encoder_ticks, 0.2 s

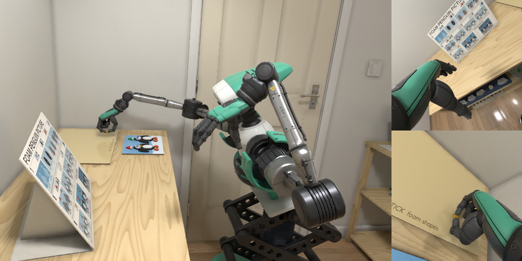R joints 116 57 -84 51 90 -60 -7, 731 -498 27, 0 0 -100, 100 0 0, 1, tips 18 34 106, 19 56 108, 6 44 69, -10 41 61, -22 40 55. L joints 158 90 -65 125 110 -115 40, 339 330 273, 1 0 -100, -100 1 -1, 96, tips 15 12 123, 21 -106 124, 4 -106 125, -13 -107 122, -28 -104 102. Torso joints 66. Base. Camera 528 1135 561, -15 -94 -29, -99 13 7
3365,2696,1095,2631,3068,1361,1973,1,18,34,106,19,56,108,6,44,69,-10,41,61,-22,40,55,3846,3067,1306,3472,3300,735,2503,96,15,12,123,21,-106,124,4,-106,125,-13,-107,122,-28,-104,102,66,0,0,2048

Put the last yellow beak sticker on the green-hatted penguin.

3370,2712,1096,2657,3063,1354,1985,0,18,37,105,19,54,107,6,44,68,-10,40,62,-21,40,55,3846,3067,1306,3472,3300,734,2503,96,15,12,123,21,-106,124,4,-106,125,-13,-107,122,-28,-104,102,66,0,0,2048
